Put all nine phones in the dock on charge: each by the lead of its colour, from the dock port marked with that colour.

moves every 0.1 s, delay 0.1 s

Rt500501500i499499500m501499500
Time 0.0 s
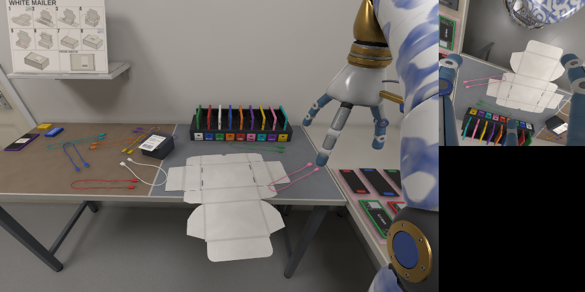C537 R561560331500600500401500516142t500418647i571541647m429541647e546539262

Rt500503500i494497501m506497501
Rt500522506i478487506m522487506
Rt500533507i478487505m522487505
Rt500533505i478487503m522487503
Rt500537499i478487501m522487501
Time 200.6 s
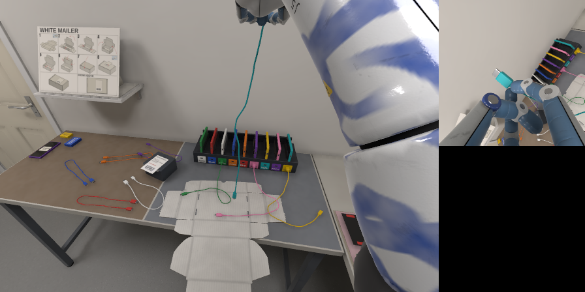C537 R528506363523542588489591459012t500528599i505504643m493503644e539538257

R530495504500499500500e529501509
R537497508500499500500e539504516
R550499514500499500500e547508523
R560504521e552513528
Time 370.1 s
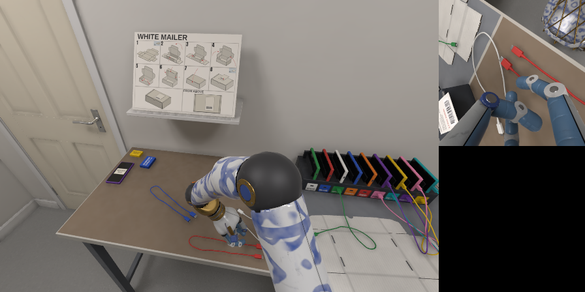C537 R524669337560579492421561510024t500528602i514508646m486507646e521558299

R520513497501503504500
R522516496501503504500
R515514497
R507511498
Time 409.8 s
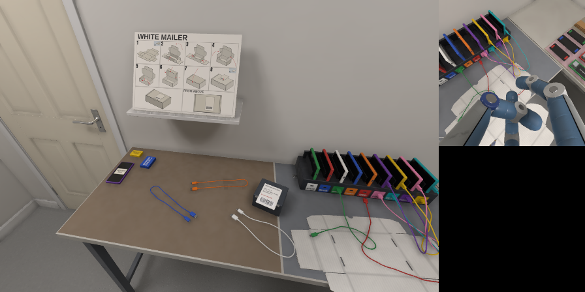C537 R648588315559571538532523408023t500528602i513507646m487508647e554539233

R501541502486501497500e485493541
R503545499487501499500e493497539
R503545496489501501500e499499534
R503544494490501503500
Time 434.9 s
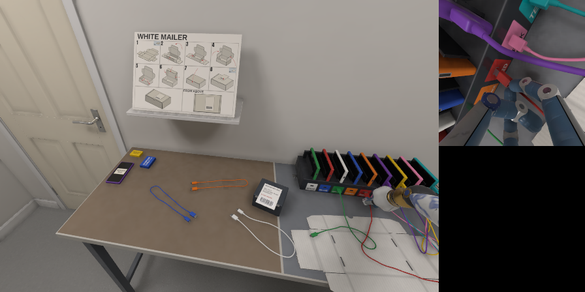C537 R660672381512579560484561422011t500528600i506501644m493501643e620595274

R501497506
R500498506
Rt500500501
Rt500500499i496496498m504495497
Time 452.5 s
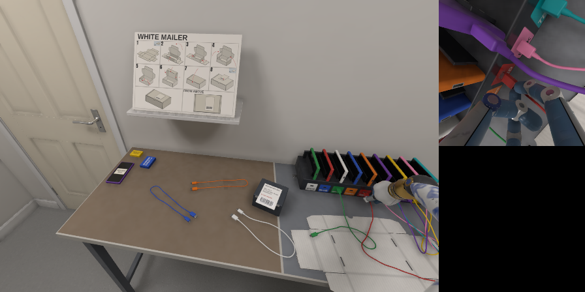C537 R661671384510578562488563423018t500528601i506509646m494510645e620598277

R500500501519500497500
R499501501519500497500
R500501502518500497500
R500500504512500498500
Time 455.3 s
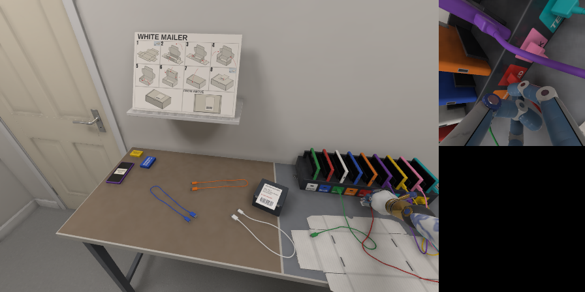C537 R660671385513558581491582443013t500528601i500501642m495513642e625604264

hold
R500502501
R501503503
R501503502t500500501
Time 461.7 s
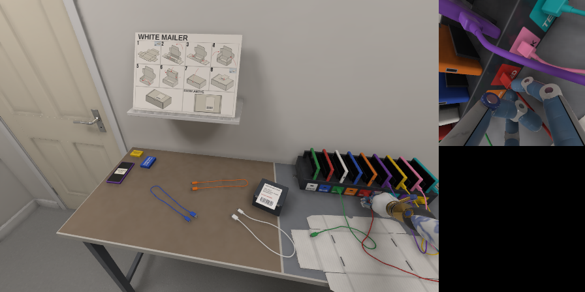C537 R661673384513558580490581443013t500528601i508501644m492503643e625605264

Ri483496491m516495492
Rt500500499i483498491
Rm516497492
Ri502503500m498502500
Rt500500501i510506500m490506500
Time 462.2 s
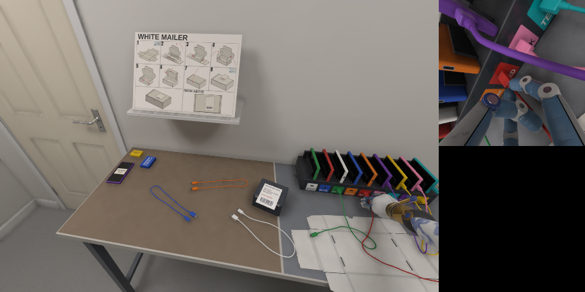C537 R661674384513558581491582443014t500528600i509501644m491502643e625605264

Ri509505499m491505499
Rt500500502i510505500m491506499
Ri503503502m497503502
Ri499502503m501501504
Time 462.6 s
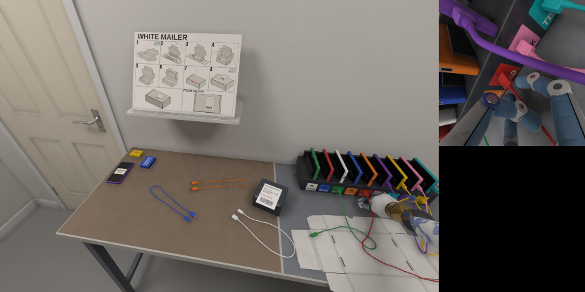C537 R660674384513558581491582443028t500528602i518506644m483508643e625606264

Ri496501503m504500503
Rt500500499m504500502
Rt500500498i497500500
hold
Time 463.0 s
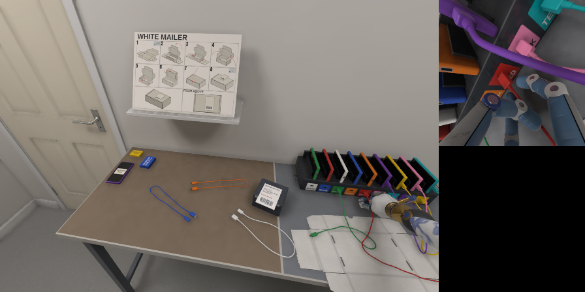C537 R660674384513558581491582443024t500528601i514507646m486508647e625606264

hold
R500497499t500500501
R500495498
R500494498
R500495498t500500501
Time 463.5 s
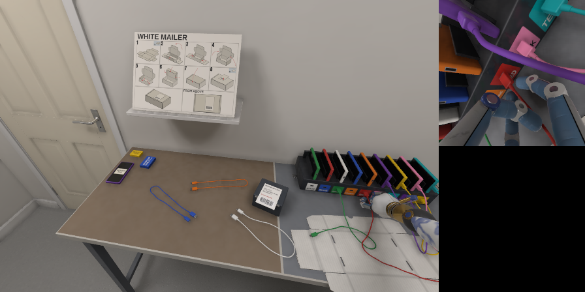C537 R661673384513557581491582443024t500528602i514507646m486508647e625605263

hold
R499499499
hold
hold
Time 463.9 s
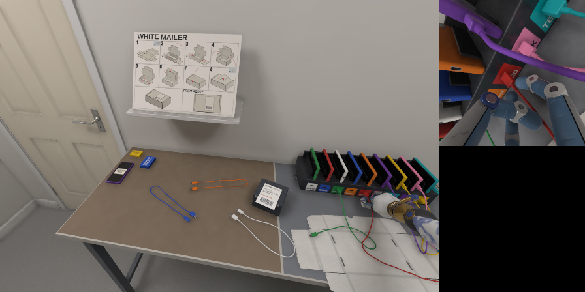C537 R660672383513558581491582443024t500528602i514507646m486508647e625604262

Ri490495498m508495499
Ri486492494m514492493
Ri487493494
Ri490495494m513493491
Ri485494490m518492487
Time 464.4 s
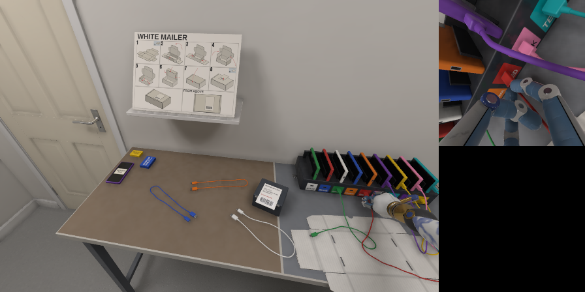C537 R660672383513558581491582443012t500528603i506502644m493502644e625604262

Rm519493487
Rt500500499i485495490
Rt500500498i484497490
hold
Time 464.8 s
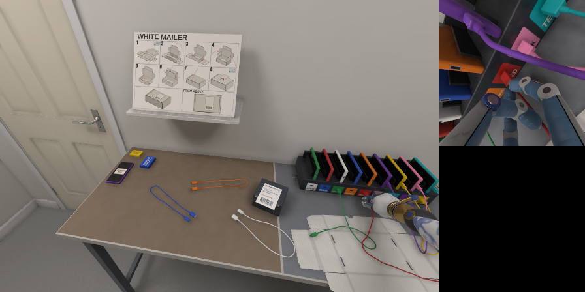C537 R660672383513558581491582443011t500528601i507500643m493500643e625604262

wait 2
R500502501
R500504502
R501502505
R501500508
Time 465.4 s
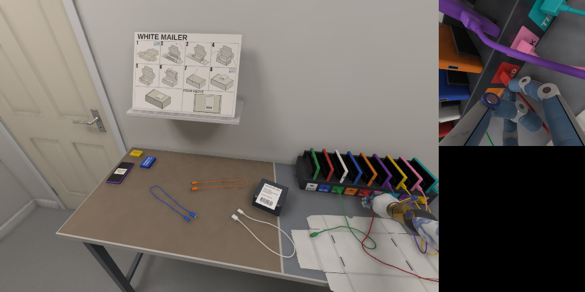C537 R660673383513558581491582443011t500528600i506499643m493500643e625605263

R502498511
R502498513
R503499515
R503499516
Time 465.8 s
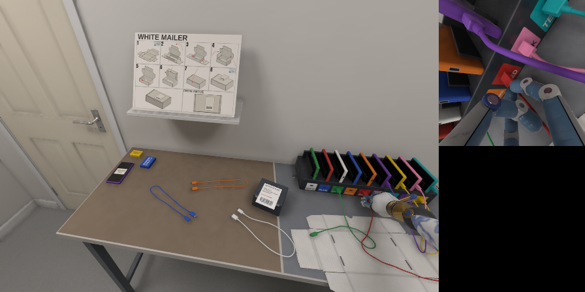C537 R661672385513558580490581442013t500528601i506504643m493504643e625605265

hold
Rt500500501
hold
hold
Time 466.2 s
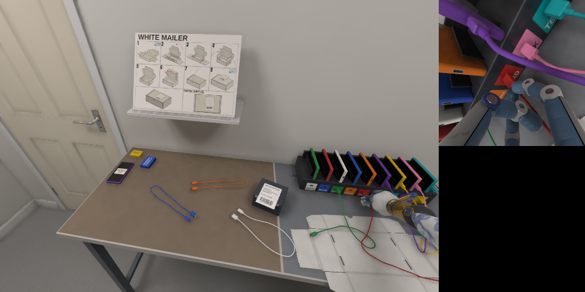C537 R661671386513559580490581442014t500528601i506505643m493505643e625605266

R502503510
R501503506
R500503503
R500503501
Rt500500499
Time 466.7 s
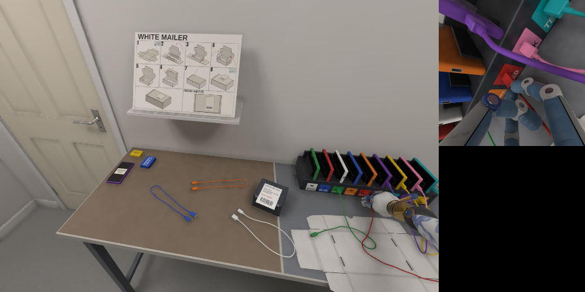C537 R660672384513558580490581443012t500528602i506502643m493502643e625604263

R500501503i484496491m518494488
Ri484497491m518495489
Rt500500501
Ri503502500m501501499
Rt500500502i510506500m490505500
Ri509505499m491505499
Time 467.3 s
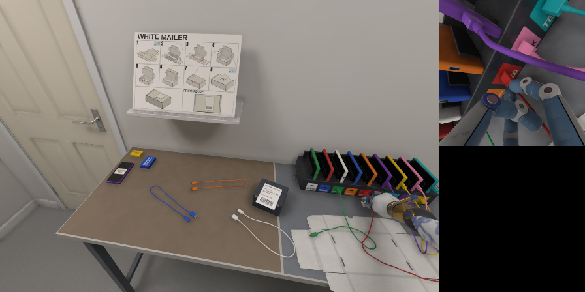C537 R660672384513558581490582443012t500528602i507502643m493502643e625605263

Ri510506500m491505499
Ri504503502m495504502
Rt500500499i500501504m499502504
Rt500500498i497500503m503500503
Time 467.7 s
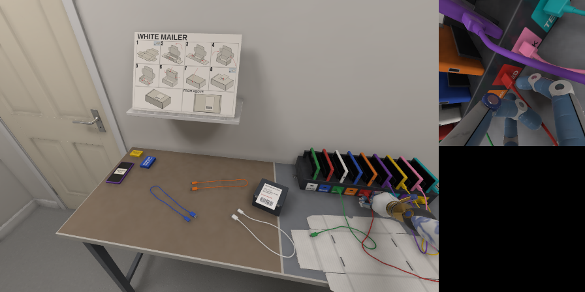C537 R660672384513558581491582443027t500528603i517508643m484507643e625605263

Ri497500502m503500502
hold
Rt500500501i499500501m501500501
hold
Ri499500500
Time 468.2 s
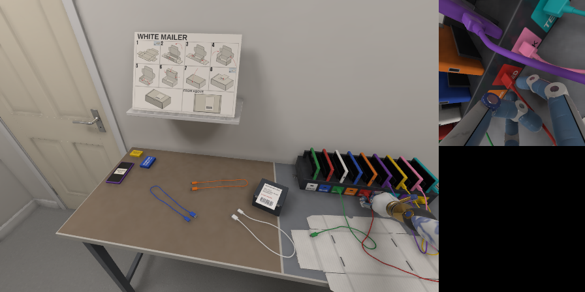C537 R660672384513558581491582443024t500528602i514508647m486508646e625605263

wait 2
R500496498
R499491496
R498485492
R495481488500499500500
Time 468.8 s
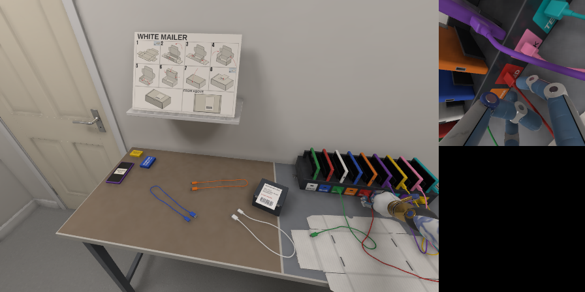C537 R660669382513557581491582443023t500528602i514508647m486508646e625602261

R486478486499496500500
R474476487499492499500
R462475490498489499500
R456475494498487499500e495483484
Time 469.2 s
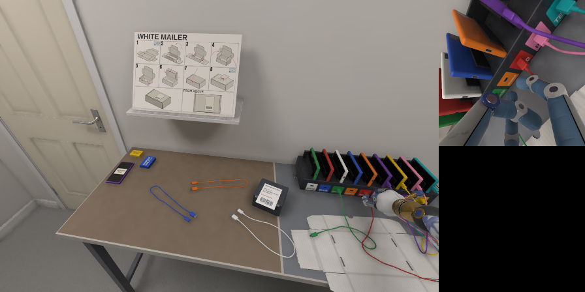C537 R650659377506559581497581441023t500528602i514508647m486508646e623594253

R451476496498485498500e495486487
R450479497498484498500e497491489
R448486499498484499500e499497494
R447493501498483499500e500500499
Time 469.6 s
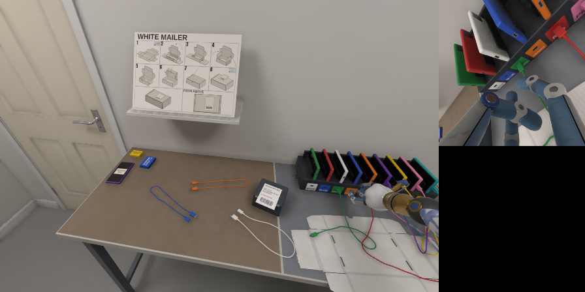C537 R628651375491561579512579440023t500528602i514508647m486508646e622589249

R445499503498482499500e501504505
R444500505498482498500e502505509
R444501505498483498500e502505513
R445502504497483499500e501504515
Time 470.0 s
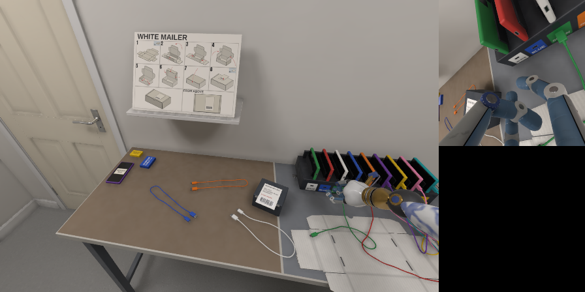C537 R604651376474564572530577443023t500528602i514508647m486508646e621589252

R445502504497483499500
R445501505498483498500
R446501505498483498500
R445502504498483499500
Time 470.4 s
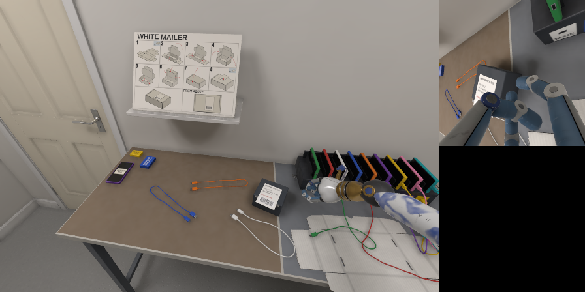C537 R580651378459567562546573450023t500528602i514508647m486508646e621590261

R445502504498483499500
R445501505498483498500e492501532
R445501505498483498500
R444501504497483498500
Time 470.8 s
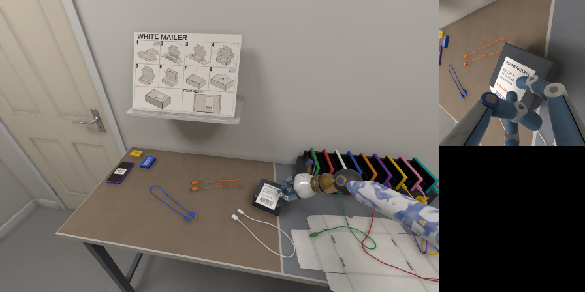C537 R556652379447570548559571461023t500528602i514508647m486508646e618591275

R445501504497483498500
R446501505498484498500
R446502505498484498500
R445501505498483498500
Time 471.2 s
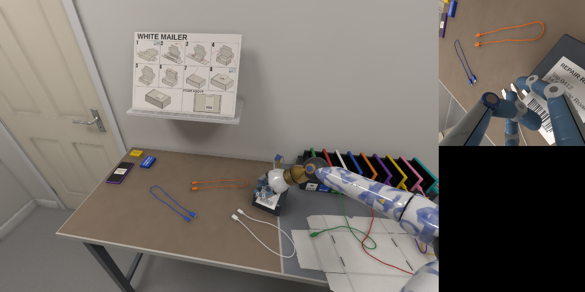C537 R530653381440574528571567476023t500528602i514508647m486508646e610593292

R444501505498483499500
R445502504498484499500e469506539
R446503504498484498500
R449504505498485498500
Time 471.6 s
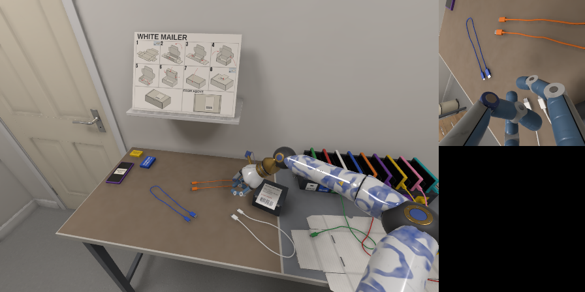C537 R509654382437576513576565490023t500528602i514508647m486508646e597597309

R457510507499488498500
R465515508499490499500
R470518508499491499500
R472520509499491499500
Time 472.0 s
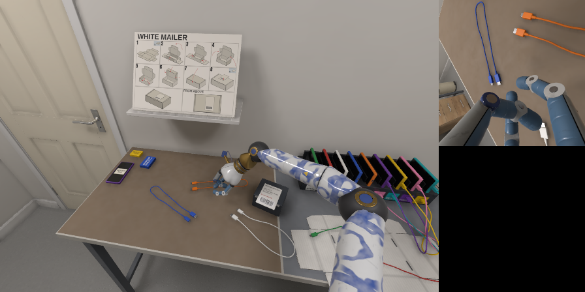C537 R492660384437578500578563502023t500528602i514508647m486508646e582604321

R472521509500492499500
R474520508500492499500
R479516506500494499500
R485511505500496499500
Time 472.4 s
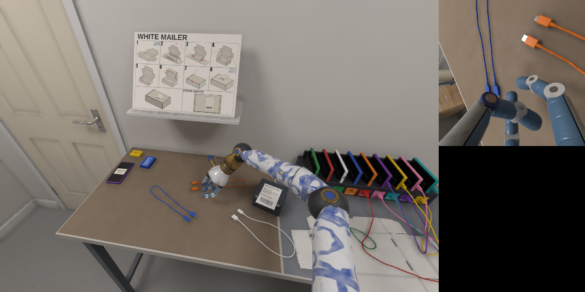C537 R482669387439579491578562510023t500528602i514508647m486508646e569611328

R492505503500498500500
hold
hold
hold
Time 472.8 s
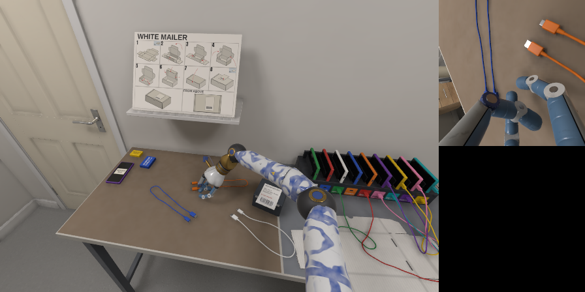C537 R480670388439579490578562512023t500528602i514508647m486508646e566613329

hold
hold
R500501507
R499503515500499501500
R497505524500497502500
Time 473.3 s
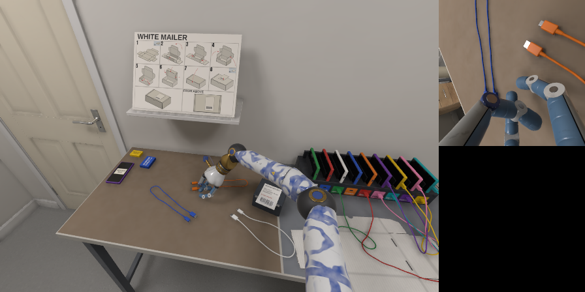C537 R480670390439579490578562512023t500528602i514508647m486508646e563615330

R497507529500497503500
R496509529500498503500
R497511523501498502500
R497511512501499501500
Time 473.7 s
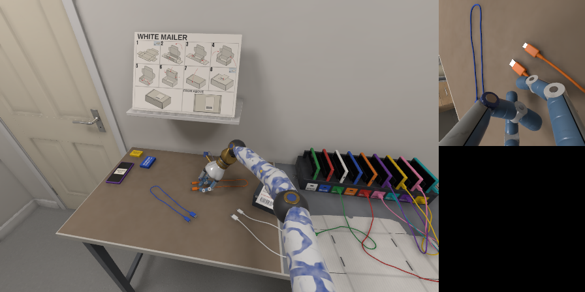C537 R478673401436576487574565514023t500528602i514508647m486508646e542623333

R497510504
R498509501
R497509500
R498506500
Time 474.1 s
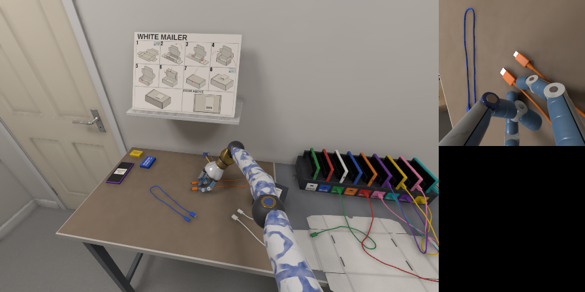C537 R477678403436575487574566515023t500528602i513508646m487507646e536626332

hold
Ri500501501m500502501
Ri501503502m500504502
Ri501504502m500505502
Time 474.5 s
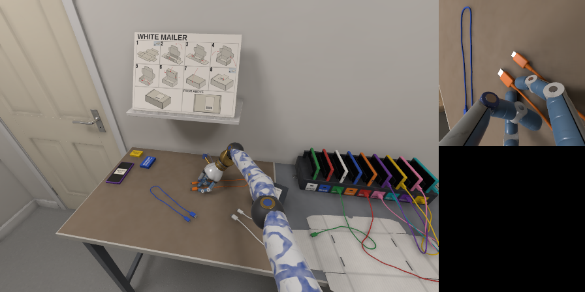C537 R477679403436575487574566515022t500528602i513506646m487506646e536626332

R497499500t500500499i502505503m499507502
R496499500t500500498i503506502m499508501
R496501499m498507501
R498504499
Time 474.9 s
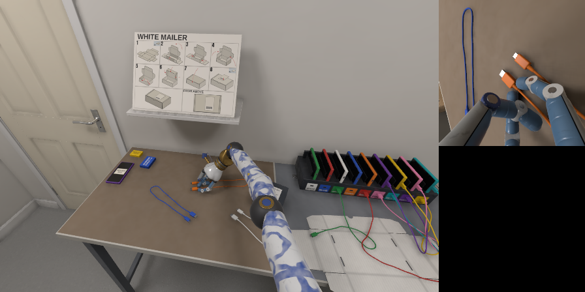C537 R476678403436575487574566515024t500528601i513509647m487510647e535625333

hold
R499504500t500500502i500498499m499497500
Ri500497499m498496500
Rm497495501
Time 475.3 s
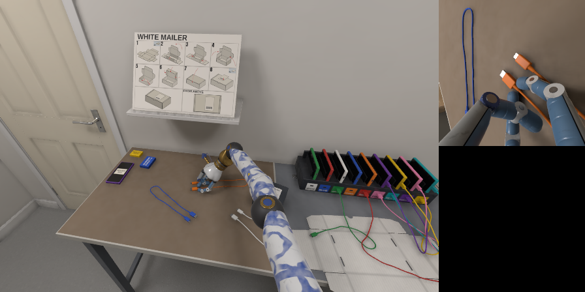C537 R476678403436576487574566515022t500528601i513507646m487507646e535626332

Ri501499500m497498502
Ri502502501m498501502
R500499500i502505502m500506502
hold
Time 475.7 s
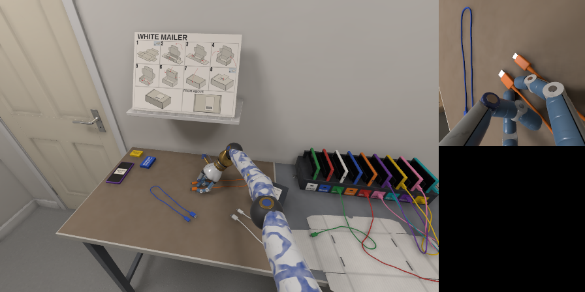C537 R476679403436575487574566515022t500528602i513505646m485504647e535626332

hold
R500501500
hold
Ri493496498m508497498
Ri489495495m512496494
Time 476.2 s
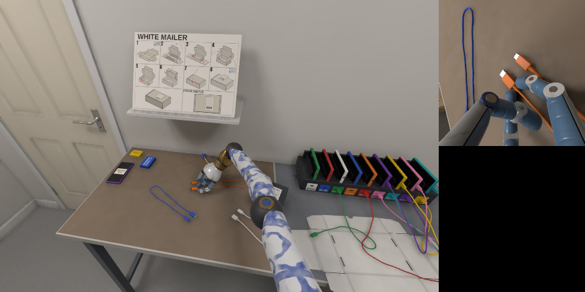C537 R476678403436575487574566515022t500528602i513507646m487505647e535626332

Ri490495495
Rm507497495
Ri495498497m506499497
Ri495499497
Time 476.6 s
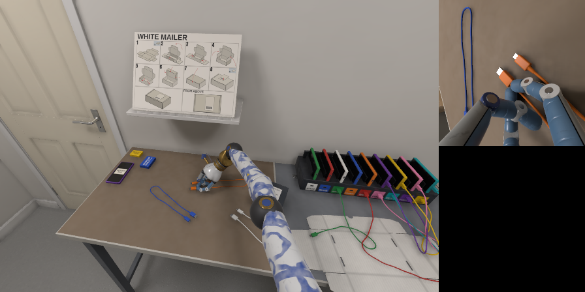C537 R476679403436576487574566515012t500528602i507503644m494502644e535626332

Rm505500498
Rt500499498
hold
Rt500499498
hold
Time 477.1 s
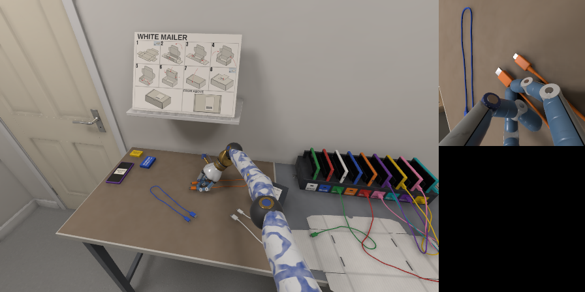C537 R476679403436576487574566515011t500527600i507503643m494502644e535626332

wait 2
R500497500t500501501
R500493500
R500489500t500501502
R500487500
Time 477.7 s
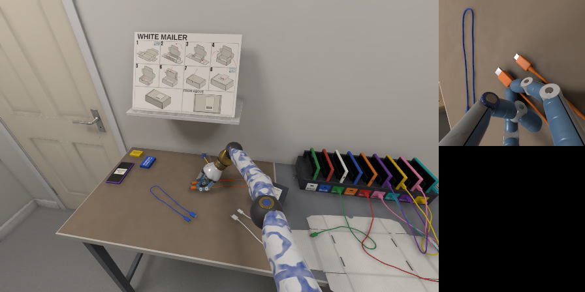C537 R476677403436576487574565515012t500528601i507503643m494502644e536624332

R500489499t500500498
R500492499t500499497
R501496500
hold
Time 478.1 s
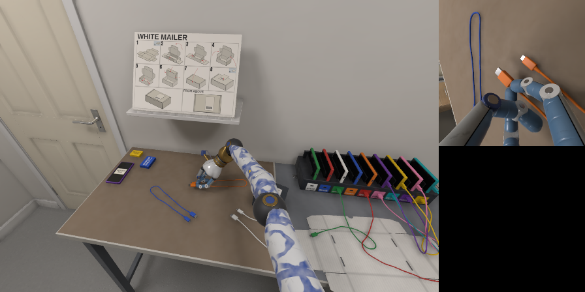C537 R476673403436576487574565515012t500528599i507503643m494502644e537623333

hold
R500499500
hold
R500497500
R500494500
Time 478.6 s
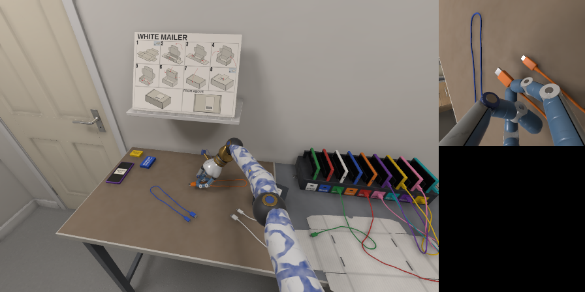C537 R476672403436576487574566515011t500527599i507503643m494502644e537622332

R500488500
R500483499
R499479494500502500500
R498476487501504501500
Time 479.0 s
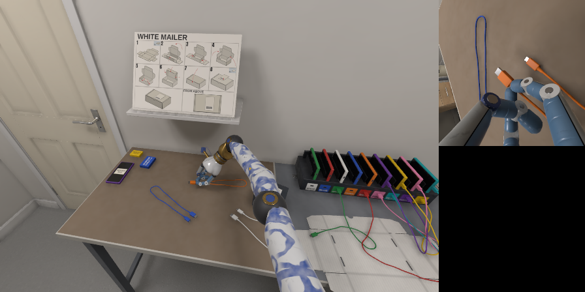C537 R476667403436576488574565515011t500527599i507503643m494502644e542618333

R498478477501507502500
R496482468501509502500
R496482463502511502500e556470483
R499477464502513503500e548463478
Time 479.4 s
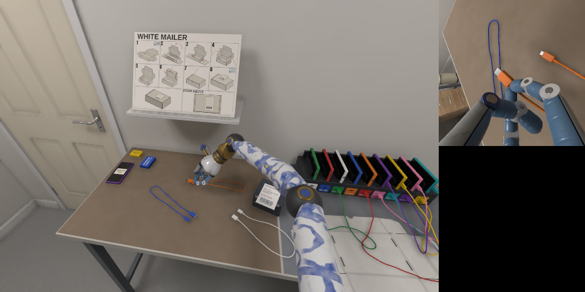C537 R474659393434575497575566508011t500527599i507503643m494502644e567607328

R505471469502515503500e540460475
R513462479502517504500e533456471
R519455488503517504500e527455468
R522452491503517503500
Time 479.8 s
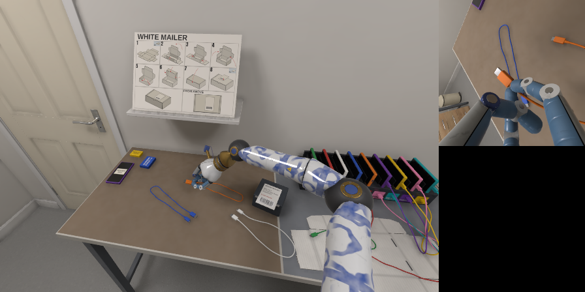C537 R477645382432572516572569493011t500527599i507503643m494502644e581588316

R519456492502515503500
R515466495502512502500
R509479497501508501500
R504490499
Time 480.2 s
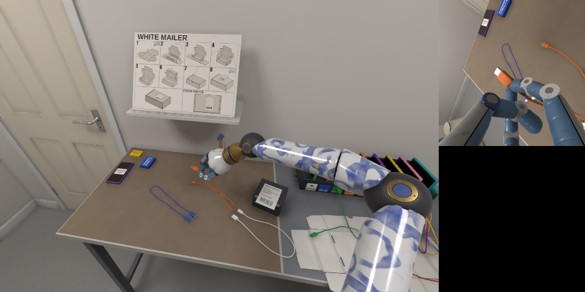C537 R485627380436569534567572481011t500527599i507503643m494502644e585574304

hold
hold
hold
hold
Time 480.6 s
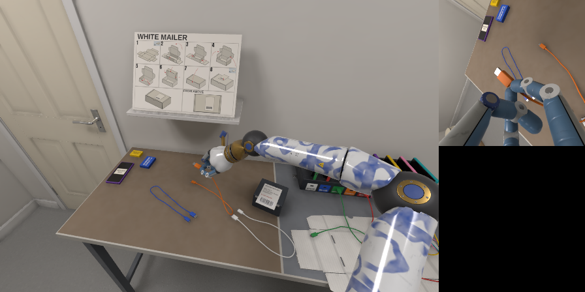C537 R486627380436569534567572480011t500527599i507503643m494502644e585574304

hold
hold
R502499500500501501500
R507495502501502501500
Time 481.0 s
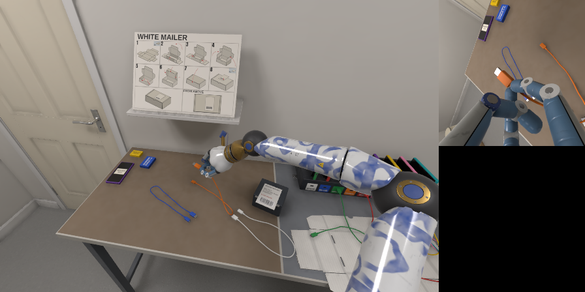C537 R486627380435569534566572480011t500527599i507503643m494502644e586574304

R517488506501505501500
R528480509500508502500
R539473511500511503500e518496480
R550466511501514503500e522496473
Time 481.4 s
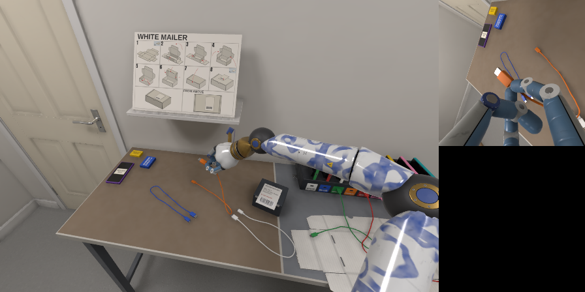C537 R495620383437567540563574475011t500527599i507503643m494502644e591572298

R560460509502517504500e524494466
R568455505502519504500e523491459
R576450501502521504500e521490454
R581447494503523504500e518490449
